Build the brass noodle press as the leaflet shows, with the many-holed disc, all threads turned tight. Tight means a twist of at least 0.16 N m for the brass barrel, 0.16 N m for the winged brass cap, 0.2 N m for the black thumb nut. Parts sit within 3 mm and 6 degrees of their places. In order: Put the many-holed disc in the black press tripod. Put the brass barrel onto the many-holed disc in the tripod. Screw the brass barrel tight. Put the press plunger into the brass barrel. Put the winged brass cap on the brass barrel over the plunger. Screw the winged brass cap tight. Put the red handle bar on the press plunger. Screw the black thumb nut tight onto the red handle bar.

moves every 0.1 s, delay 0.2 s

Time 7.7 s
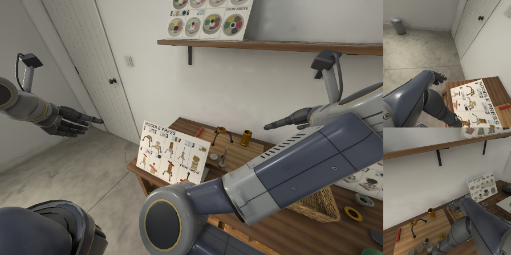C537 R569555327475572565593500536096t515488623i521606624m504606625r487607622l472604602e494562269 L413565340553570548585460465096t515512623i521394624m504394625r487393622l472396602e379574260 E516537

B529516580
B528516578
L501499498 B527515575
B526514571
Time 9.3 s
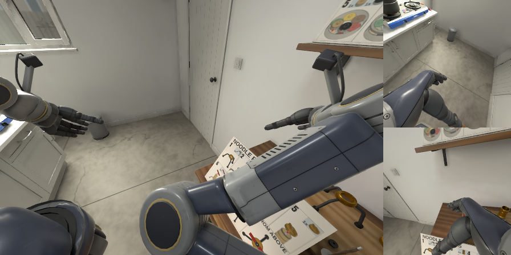C537 R569555326475572565593500536096t515488623i521606624m504606625r487607622l472604602e495561269 L414565339553570548585460465096t515512623i521394624m504394625r487393622l472396602e379574259 E516537

E499500
E486501
E460502
E427504
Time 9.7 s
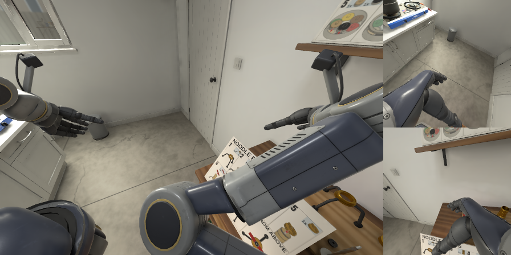C537 R569555327475572565593500536096t515488623i521606624m504606625r487607622l472604602e494562269 L413565339553570548585460465096t515512623i521394624m504394625r487393622l472396602e379574260 E516537

E395505
E372506
E360507
E360507
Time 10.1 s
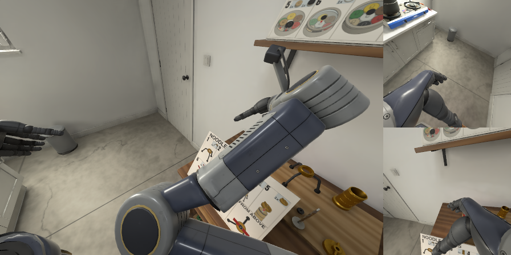C538 R541555341459572556581500559096t515488623i521606624m504606625r487607622l472604602e484561267 L388565313539570560591460488096t515512623i521394624m504394625r487393622l472396602e375574228 E501538

E374506
E399505
E433503
hold
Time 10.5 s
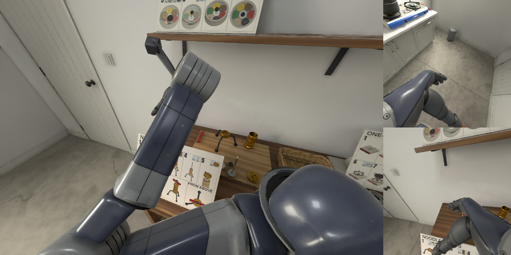C540 R470555345434572523534500594096t515488623i521606624m504606625r487607622l472604602e464561251 L359564235498570571582460541096t515512623i521394624m504394625r487393622l472396602e396573157 E467540

hold
hold
hold
hold
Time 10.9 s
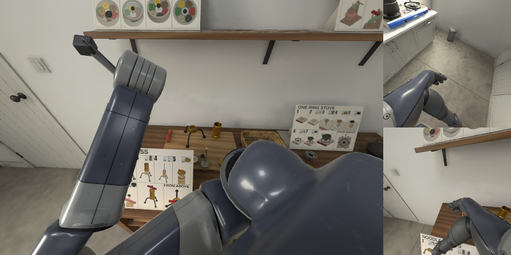C540 R444554335431572508512500599096t515488623i521606624m504606625r487607622l472604602e460560243 L360564204482570569571460558096t515512623i521394624m504394625r487393622l472396602e415573136 E454540

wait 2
R502499500
R501497501501499501500
R500493503503498501500e498500506
R498488505505498501500e496503510
R497483507506497502500e494504511
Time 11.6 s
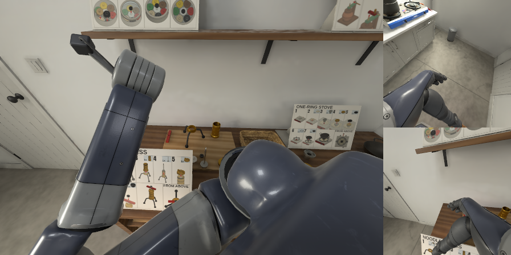C540 R443553335430571507510499599096t515488623i521606624m504606625r487607622l472604602e460560242 L361564202482570569570460559096t515512623i521394624m504394625r487393622l472396602e416573135 E453540

R495479508508495503500e493504515
R494475509511494502500e493503518
R494471509513494502500e493503522
R494469509515493501500e492506527
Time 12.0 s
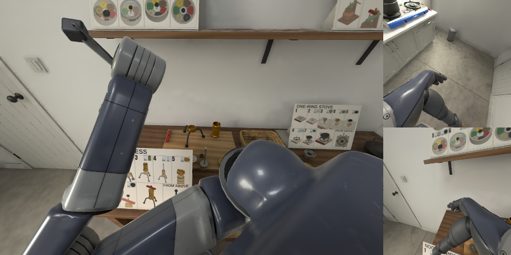C540 R440545338428569511504488599096t515488623i521606624m504606625r487607622l472604602e457561248 L361563202482570569570460559096t515512623i521394624m504394625r487393622l472396602e415572135 E453540

R493466509517491500500e491508530
R492464508519490499500e492505533
R492464506521490498500e495507535
R492465505523489496500e497507540
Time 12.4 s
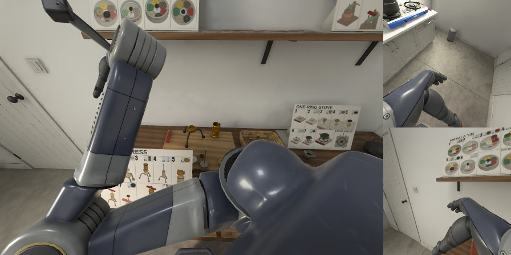C540 R436531342426565518492465593096t515488623i521606624m504606625r487607622l472604602e454563260 L361564202482570569570460559096t515512623i521394624m504394625r487393622l472396602e416573135 E453540

R491468504525488493500e499507542
R490472503526488491500e502508544
R489478501526488489500e505511546
R488484501526487486500e509510549
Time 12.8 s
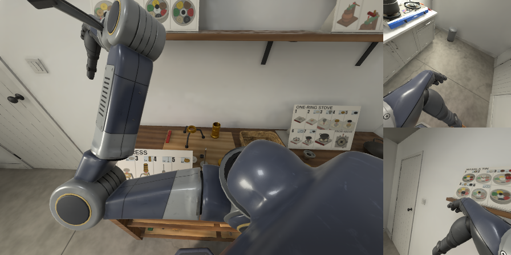C540 R432517345429564529473436572096t515488623i521606624m504606625r487607622l472604602e453566277 L361564202482570569570460559096t515512623i521394624m504394625r487393622l472396602e416573135 E453540

R488491503526487483500e513507549
R489496504526487482500e518508551
R492499503526487482500e524507553
R495500503527488483500e529505552
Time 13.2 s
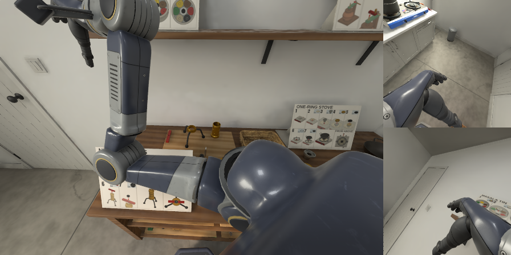C540 R426511346438566543445425536096t515488623i521606624m504606625r487607622l472604602e457569298 L361564202482570569570460559096t515512623i521394624m504394625r487393622l472396602e416573135 E453540

R497501502526488483500e532503548
R497507501524489482500e538500548
R497516503522489481500e544500546
R498527507518489480500e546500540
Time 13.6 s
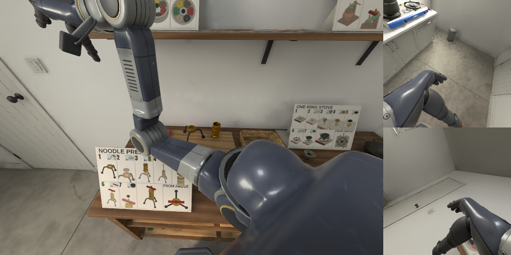C540 R423512348447562558422437496096t515488623i521606624m504606625r487607622l472604602e469571320 L361564202482570569570460559096t515512623i521394624m504394625r487393622l472396602e416573135 E453540

R501537511513489478500e550499536
R506546516509490477500e554500532
R513552520505491477500e556498527
R520557522500492477500e555497521
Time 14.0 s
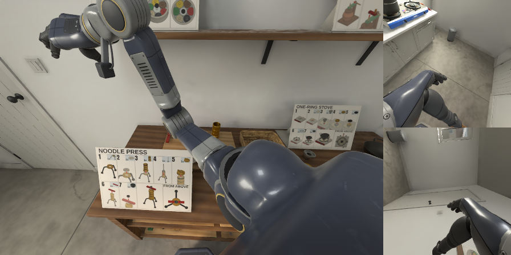C540 R423525352458562566409470470096t515488623i521606624m504606625r487607622l472604602e489570338 L361564202482570569570460559096t515512623i521394624m504394625r487393622l472396602e416573135 E453540

R526558523496493478500e553497515
R532558522492494480500e552498510
R537558520489495482500e552498506
R541555518487496484500e552497502
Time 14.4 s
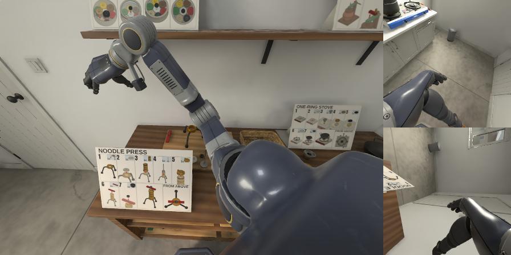C540 R432551361474574562408502460096t515488623i521606624m504606625r487607622l472604602e513569347 L361564202482570569570460559096t515512623i521394624m504394625r487393622l472396602e416573135 E453540

R543549515485498487500e547494499
R544544511484499489500e545496495
R544540508484501492500e540497493
R542536505484502494500e538497491
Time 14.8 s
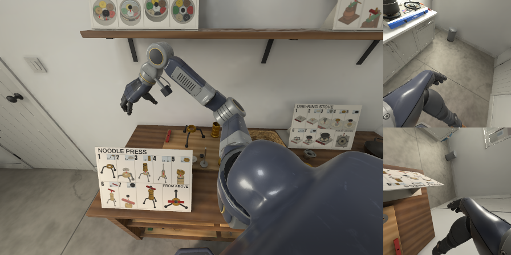C540 R450574368491589544412514454096t515488623i521606624m504606625r487607622l472604602e536567349 L361563202482570569570460559096t515512623i521394624m504394625r487393622l472396602e415572135 E453540

R540531504485503495500e534496490
R536525502486503497500e529495490
R533522500487503499500e525498490
R529518499488504499500e522498490
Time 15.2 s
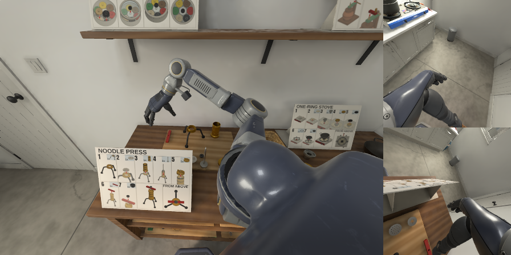C540 R468590370499597523412510454096t515488623i521606624m504606625r487607622l472604602e553567345 L360564202482570569570460559096t515512623i521394624m504394625r487393622l472396602e415573135 E453540

R525514499490504500500e518499491
R520511499492503500500e513500493
R515508498494503500500e511497494
R511505498495502500500e507498496
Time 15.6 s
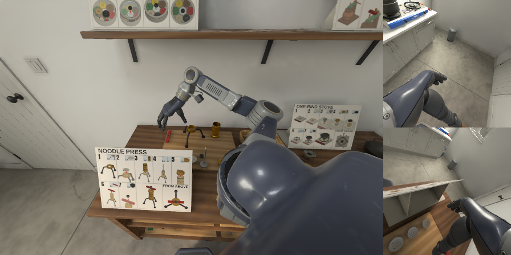C540 R480598369500600506410503458096t515488623i521606624m504606625r487607622l472604602e563566340 L360564202482570569570460559096t515512623i521394624m504394625r487393622l472396602e415573135 E453540

R507502499e505499497
R503501499
hold
R501499499
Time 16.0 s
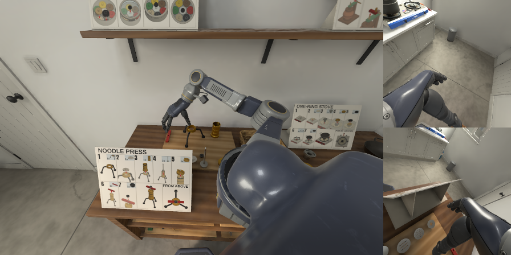C540 R484600368500600500409500460096t515488623i521606624m504606625r487607622l472604602e567564338 L360563202482570569570460559096t515512623i521394624m504394625r487393622l472396602e415572135 E453540

hold
hold
hold
hold
R501499499
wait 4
Ri501500500m501500500r500484501l500495502
Ri502500500r500456492l502471507
Rm502500500r502438465l506442491
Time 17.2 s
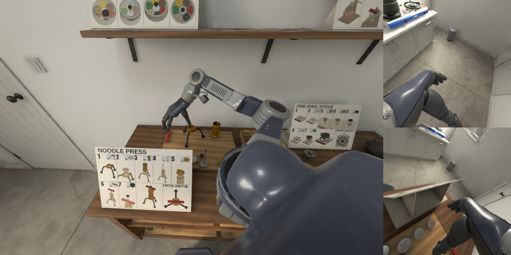C540 R484600368500600500409500459096t515488623i521606624m504606625r487607622l472604602e567564338 L360563202482570569570460559096t515512623i521394624m504394625r487393622l472396602e415572135 E453540

Ri502500500r503451448l507441464
Rr503477457l505466455
Rr501496479l501492469
Rl500501486
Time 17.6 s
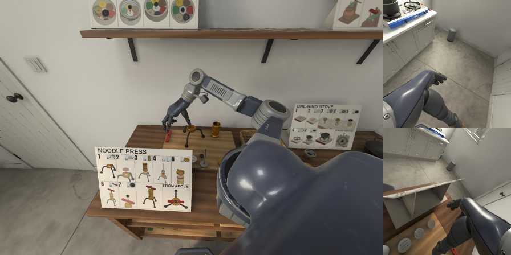C540 R484600368500600500409500459096t515488623i523606624m506606625r489543590l477547595e567564338 L360563202482570569570460559096t515512623i521394624m504394625r487393622l472396602e415572135 E453540

R501500499t500502501i500496501m500498500r500501496l500500494
R501505499500499501500t500511501i500492501m500489500
R501513499500497501500t500511501m500488500
R501527499500494500500t500507500i500495500m500490500
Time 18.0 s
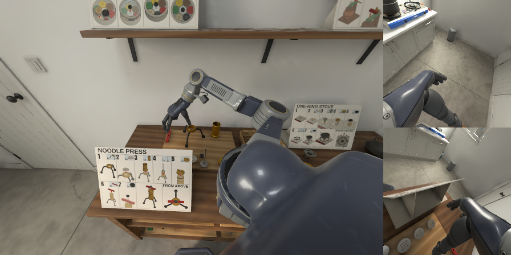C540 R484600368500600500409500459096t515488623i524604625m506606625r490540569l479539561e567564338 L360563202482570569570460559096t515512623i521394624m504394625r487393622l472396602e415572135 E453540

R501540499500490500500t500504500i500495500e492519503
R500549499500486500500t500504500i500498500r500500499e489522503
R500553499500483500500t500512501i500495501m500495500r500500498l501501498e485524504
R501555499500482500500t500501500i500499500m500499500r499500500l501500500e483524504
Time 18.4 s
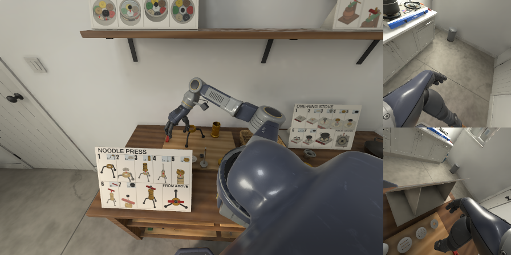C540 R484612368500600500413500451081t515499624i524596625m506594625r490540567l478539560e566571338 L360563202482570569570460559096t515512623i521394624m504394625r487393622l472396602e415573135 E453540

R501554499500482500500i500499500e481524503
R501552499501484500500r500500501l500500501e480522503
R500548499501487500500e481519502
R500536499500491500500e484513502
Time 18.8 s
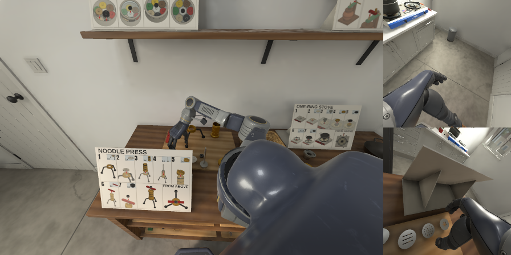C540 R484636368500600499429499430074t515504625i524593626m506592625r490540566l479539559e558582340 L360564202482570569570460559096t515512623i521394624m504394625r487393622l472396602e415573135 E453540

R501523499500494500500t500499500
R501511499
hold
hold
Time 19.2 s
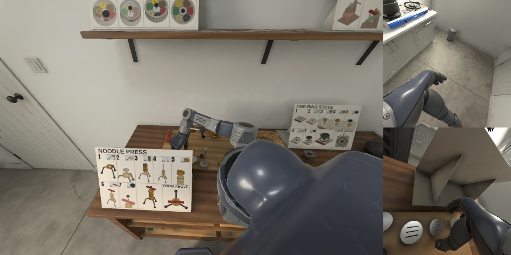C540 R484653367500600499440499420076t515501624i524593626m506592625r490540566l479539560e552589340 L360564202482570569570460559096t515512623i521394624m504394625r487393622l472396602e415573135 E453540

hold
hold
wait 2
R500503500t500506500i500494500m500495500
R500509500i500490500
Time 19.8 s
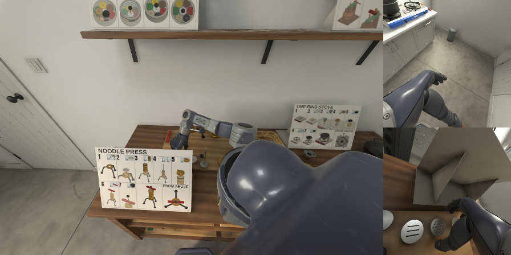C540 R484654367500600500440500420077t515501624i524593626m506592625r490540566l479539560e551589340 L360564202482570569570460559096t515512623i521394624m504394625r487393622l472396602e415573135 E453540

R501516500i500496500m500495500
R501520500t500505500i500496500m500495500
R501517499t500506500m500497500r500500499
R501511499t501520499i499490500m500491499r500500497l500500498
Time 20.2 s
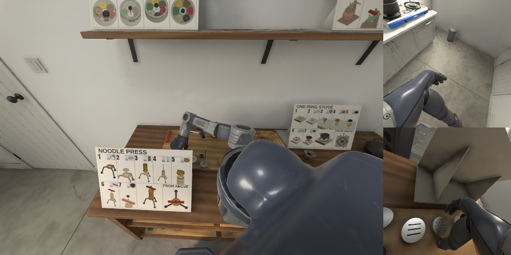C540 R484659368500600500440500420066t515506624i524586626m506587625r490540566l479539560e550591340 L360564202482570569570460559096t515512623i521394624m504394625r487393622l472396602e415573135 E453540

R501505499t500505500i500498500m500497500r500500499l501500500
Rt500497500i500501500m501500500r500500501l500500501
Rt499491500m500503500l500500501
Rm500502500
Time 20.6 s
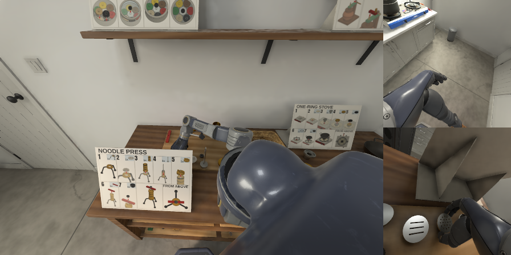C540 R484663368500600499440499420049t516517624i523581626m506581625r490540565l479539559e549594339 L360564202482570569570460559096t515512623i521394624m504394625r487393622l472396602e415573135 E453540

Rt500504500i500496500m500495500
Ri500490499m500495500
Rt500506500i500494500m500495500
Rt500504500i500495500m500495500
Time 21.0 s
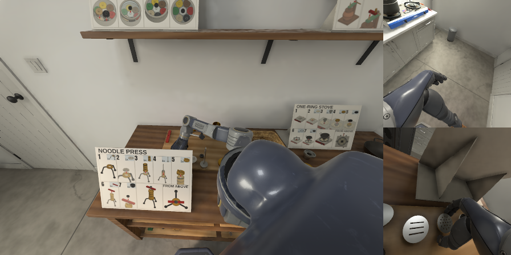C540 R484663368500600500440500420057t515511624i524583626m506582625r490540566l479539560e549594339 L360564202482570569570460559096t515512623i521394624m504394625r487393622l472396602e415573135 E453540

Rt500499500i500501500m500495500
Rt500503500i500498500m500499500r500500499
Rt500505499i500497499r500500497l500500497
Rt500507499m500500499l501500497
